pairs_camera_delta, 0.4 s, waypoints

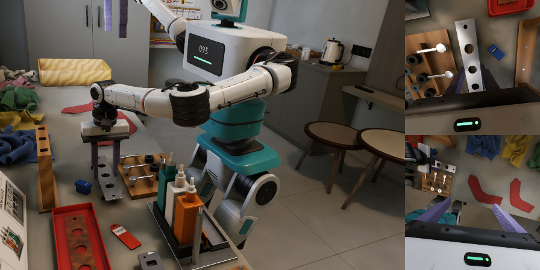R -299 -358 1161, -10 91 40, -54 -39 75, 128. L -297 116 1038, -11 91 40, -90 8 -43, 47. Base. Camera 1362, 10 -91 -40

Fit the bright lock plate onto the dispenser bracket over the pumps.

R: position x=+0 y=+0 z=+0 | L: position x=+8 y=-68 z=-30 rotation rx=+0.2 ry=-0.8 rz=-0.3 grip=-10 | base forward=+0 left=+0 turn_left=+0.0
